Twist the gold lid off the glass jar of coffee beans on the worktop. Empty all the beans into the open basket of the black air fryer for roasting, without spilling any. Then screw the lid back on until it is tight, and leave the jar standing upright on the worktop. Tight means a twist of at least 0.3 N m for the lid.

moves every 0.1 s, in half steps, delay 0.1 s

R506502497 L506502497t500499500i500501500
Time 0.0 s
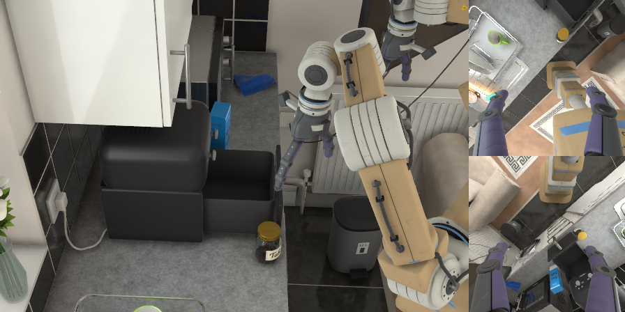C541 R592688529500600501428501431126t500426646i500574647e652628502 L537692461498600500573501568126t500575646i500426647e553626402

R506504497 L510506498498496496500t500488500i500512500
L516514501498490490500
L526530502495480482500t500489500i500511500e479518538
L534546504490468472500t500497500i500499500e462528541
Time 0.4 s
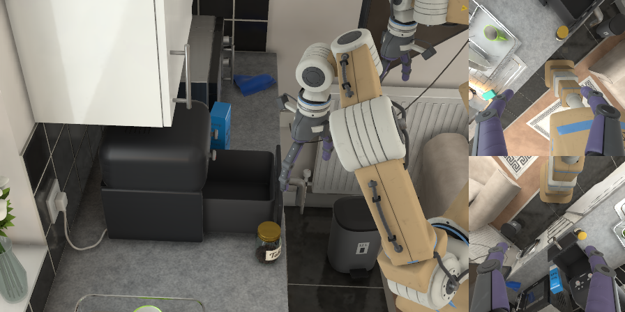C541 R592688529500600501427501431126t500426646i500574647e652628501 L539694461504600499569498572110t500564646i500437647e551627402

L539558508487458461500t500495502i500512502e438548549
L543570512484452453500t500501500i500504500
L540574515481448450500t500500499i500503499
L535572518478448450500t500499499i500498499
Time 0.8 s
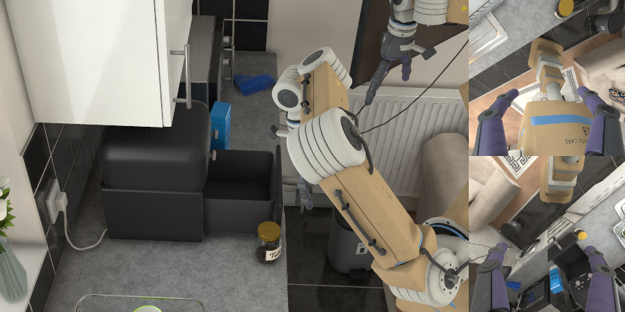C541 R592688529500600501427501431126t500426646i500574647e652628501 L547707464534594494541491591100t500560647i500444648e538636407

L532568521474448449500t500492501i500511501
L532566521471448449500t500481501i500528500
L528562520471450452500t500496500i500506500
L525560517470452453500t500505499i500490499
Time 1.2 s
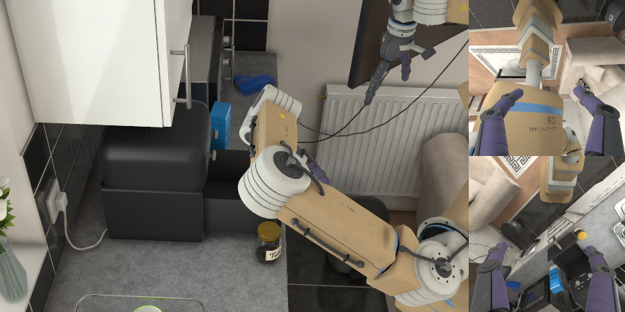C541 R592688529500600501427501431126t500426646i500574647e652628501 L553721469568573497501503600074t500549648i500458648e521658411

L522562518466452452500i500482499
L519560515464454450500t500506499
L516558515461454451500
L515556514458454451500
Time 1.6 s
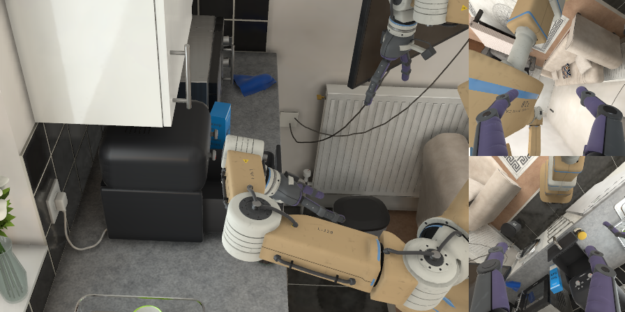C541 R592688528500600501427501431126t500426646i500574647e652628501 L556733474589545509473534590098t500558646i500443647e513683410

L510554512458454451500
L509556511454454449500
L506554508454458452500
L503552508453460451500
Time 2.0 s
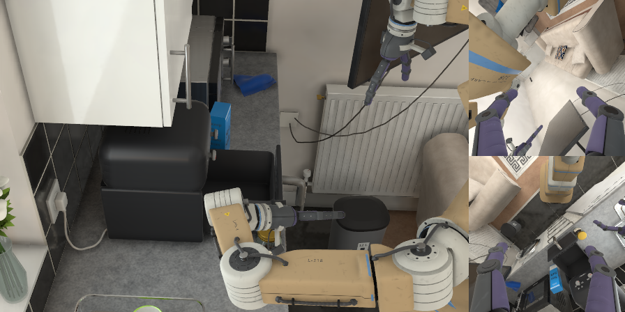C541 R592688528500600501427501431126t500426646i500574647e652628501 L556744478594518529467572561099t500558646i500443647e512707403

L500550508453460451500
L499550507453462451500
L497552506453464448500
L496548504456466451500
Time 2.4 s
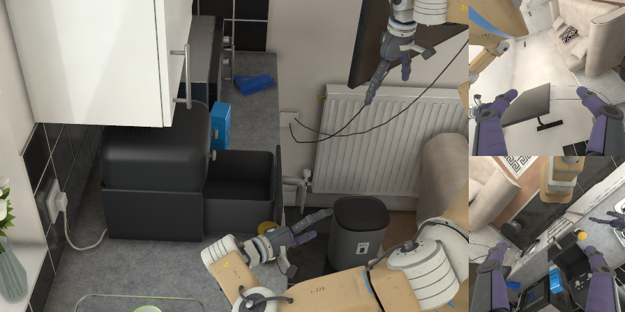C541 R592688528500600501427501431126t500426646i500574647e652628501 L554755481585499552487597522099t500558646i500443647e519727395

L492550503454466449500
L489548503455468448500
L485550502457468446500
L477552501458468445500
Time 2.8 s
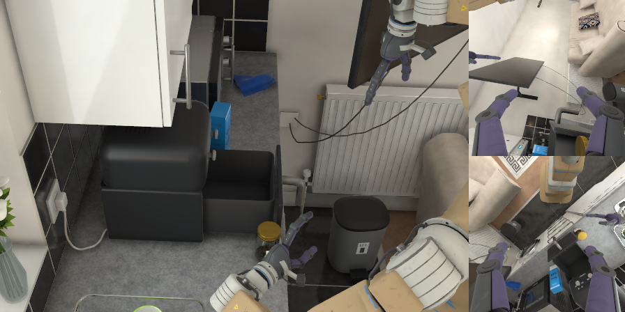C541 R592688528500600501427501431126t500426646i500574647e652628501 L549767482568491573524596489099t500558646i500442647e530741387

L470550497458468445500
L464550494461468445500
L460552493462468443500
L459554492462466441500
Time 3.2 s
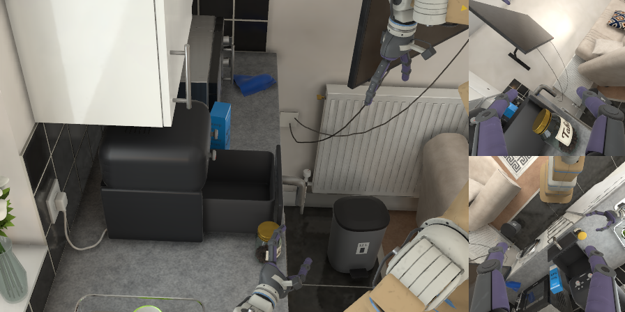C541 R592688528500600501427501431126t500426646i500574647e652628501 L540779482545493589565571473099t500558646i500442647e541750381

L462554494467466442500
L465556497469466442500
L470552503472470444500
L479548505475474450500
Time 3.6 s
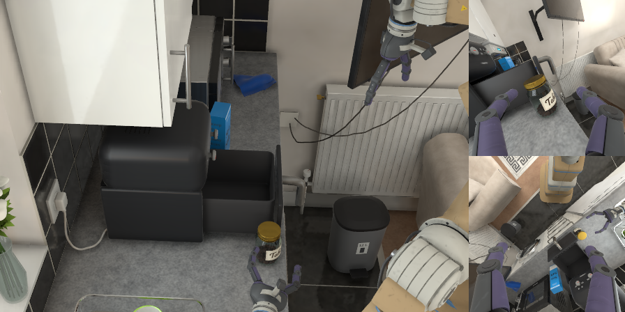C541 R592688528500600501427501431126t500426646i500574647e652628501 L530792482520502598594528480099t500558646i500442647e551756379

L487536505483478462500
L493522505488484475500
L499510501494492489500
hold
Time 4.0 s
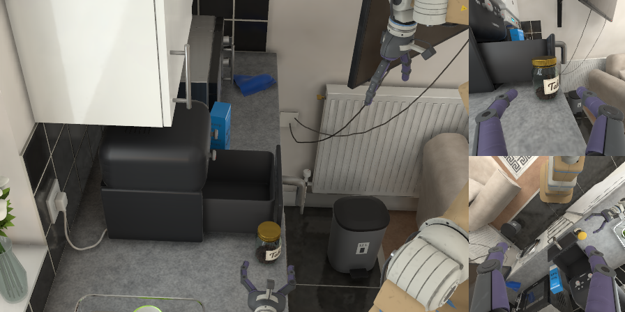C541 R592688528500600501427501431126t500426646i500574647e652628501 L527799483508510599600501492099t500558646i500442647e558760382

hold
L506496500500500500500
Lt500498500
L504498504t500493500i500504500
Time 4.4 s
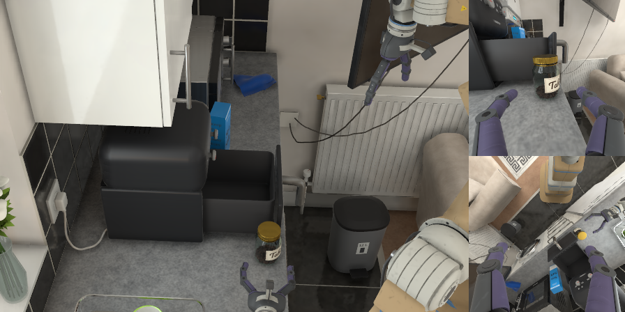C541 R592688528500600501427501431126t500426646i500574647e652628501 L527800483508510599600500492099t500558646i500442647e558760382

L505498510
L507500522t500496500
L507504534i500504500
L507504539i500504500
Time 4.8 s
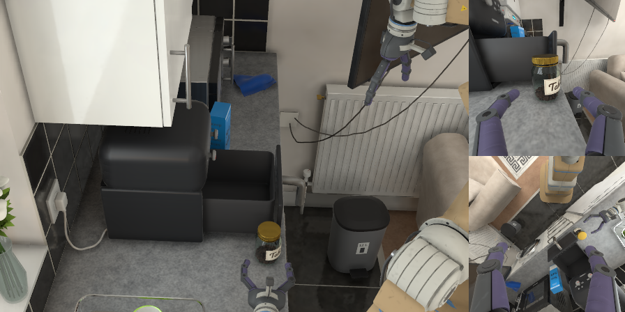C541 R592688528500600501427501431126t500426646i500574647e652628501 L527800487508510599600500492089t500552646i500446647e558760384

L509504544t500503500i500501500
L510504545497500500500t500494500i500512500
L509504544t500499500i500501500
L509504541t500490500i500514500
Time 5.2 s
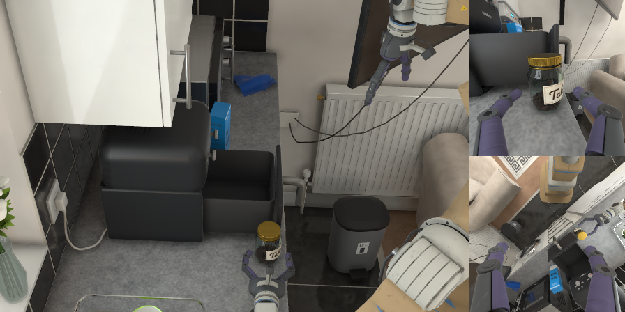C541 R592688528500600501427501431126t500426646i500574647e652628501 L528802496508510599600500492081t500550646i500452647e556760393

L510504542t500501500i500496500
L508502532
L508498521500500500500
L507496510
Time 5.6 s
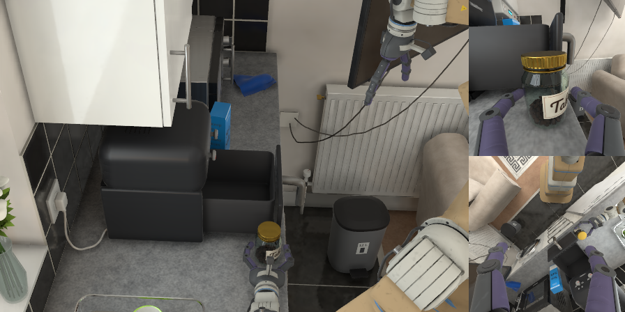C541 R592688529500600501427501431126t500426646i500574647e652628501 L528804505508510599600500492081t500550646i500451647e553758403

hold
hold
hold
hold
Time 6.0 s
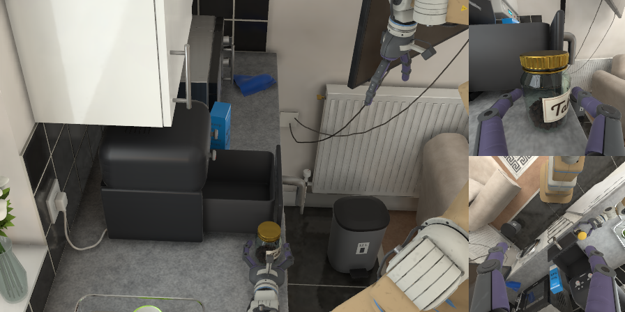C541 R592688528500600501427501431126t500426646i500574647e652628501 L528804506508510599600500492083t500550646i500450647e552757404

L510494498
L513494498
hold
hold
